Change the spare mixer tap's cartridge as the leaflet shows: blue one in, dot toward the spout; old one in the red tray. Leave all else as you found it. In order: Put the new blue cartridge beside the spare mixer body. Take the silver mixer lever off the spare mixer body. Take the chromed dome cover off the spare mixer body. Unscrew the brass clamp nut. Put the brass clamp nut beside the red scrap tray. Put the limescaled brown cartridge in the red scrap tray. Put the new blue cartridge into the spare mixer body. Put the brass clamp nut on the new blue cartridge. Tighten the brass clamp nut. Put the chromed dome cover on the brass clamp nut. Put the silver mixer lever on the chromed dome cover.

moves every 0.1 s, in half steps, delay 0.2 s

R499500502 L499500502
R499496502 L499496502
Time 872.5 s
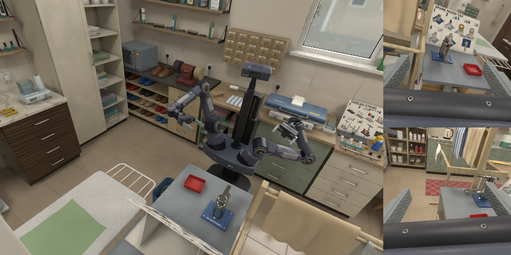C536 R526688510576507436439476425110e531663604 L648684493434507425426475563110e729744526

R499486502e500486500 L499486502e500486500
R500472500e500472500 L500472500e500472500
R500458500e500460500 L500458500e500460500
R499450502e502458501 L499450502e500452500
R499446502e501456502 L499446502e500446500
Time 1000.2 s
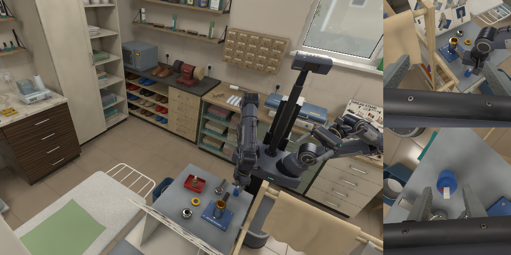C536 R586737439500600501520501402044e591630501 L640646422420553470465500594110e754651455

R501498502498502499460
R501498502498502499460
R499500504500500500460
hold
hold
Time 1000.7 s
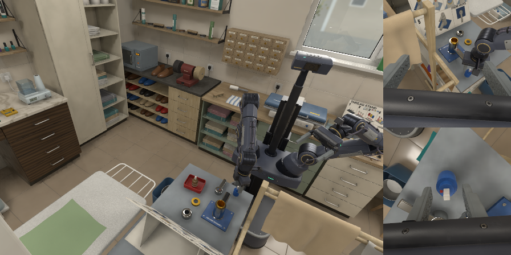C536 R586737439500600500519500402044e591630501 L640646422420553470465500594110e754651455

R499498502
hold
R499498502500500500464
hold
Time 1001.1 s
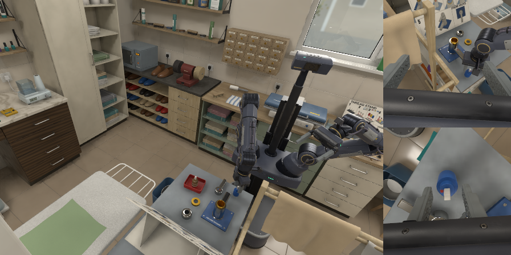C536 R586738439500600500519500402036e591630501 L640646422420553470465500594110e754651455

hold
hold
hold
R501488502
R501466504
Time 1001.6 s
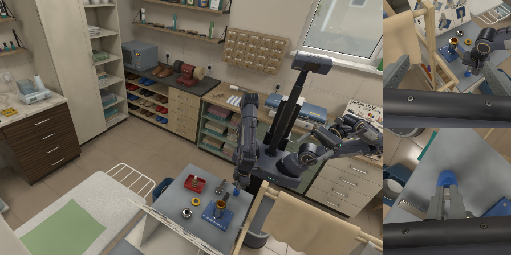C536 R586737439500600500519500402008e591630500 L640646422420553470465500594110e754651455

R499436504498504499500
R499410502498508499500
R498392501500512500500
R496384499502514501500
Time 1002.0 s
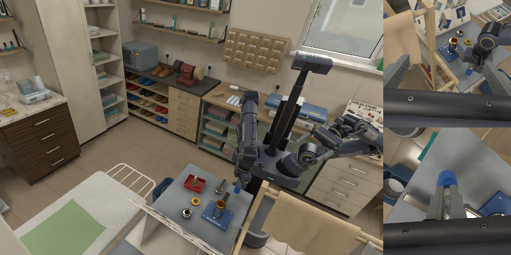C536 R586729439500600499517499401008e591629504 L640646422420553470465500594110e754651455

R493382496500516500500
R490382491500516500500
R486386485500516500500
R480388477500518500500
